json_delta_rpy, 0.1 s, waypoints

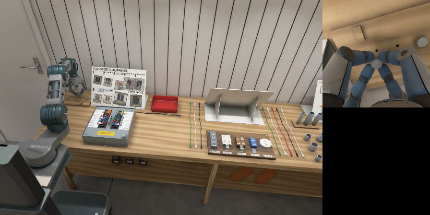R 723 64 875, 0 0 -100, 87 50 0, 17, tips 0 -18 157, 18 0 157, 0 19 158, -18 0 157. Base. Camera -635 -696 1939, 76 6 -65, 9 -100 1

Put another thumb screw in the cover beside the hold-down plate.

{"arm": {"position": {"x": -2.6, "y": -3.5, "z": 33.7}, "rotation": {"roll": 0.4, "pitch": 0.4, "yaw": 0.0}, "grip": 0.01, "thumb": {"thumb_x": 0.0, "thumb_y": 6.5, "thumb_z": -2.9}, "index": {"index_x": -11.0, "index_y": 0.0, "index_z": -5.0}, "middle": {"middle_x": 1.0, "middle_y": -12.0, "middle_z": -6.0}, "ring": {"ring_x": 8.5, "ring_y": 0.0, "ring_z": -4.2}}}
